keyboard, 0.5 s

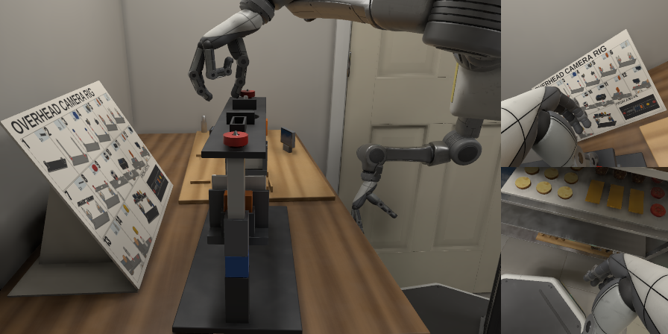R 425 621 1201, 52 78 -35, -81 58 9, 104, tips 9 -10 133, 25 112 135, 7 113 135, -11 113 131. L -54 113 758, 1 100 0, 95 0 32, 37, tips 14 -25 134, 26 -79 135, 7 -79 135, -11 -44 71. Base. Camera 1177, 0 33 94, 100 0 0

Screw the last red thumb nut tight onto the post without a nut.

L> d22 f1 w21 z3 thumb -1 3 0
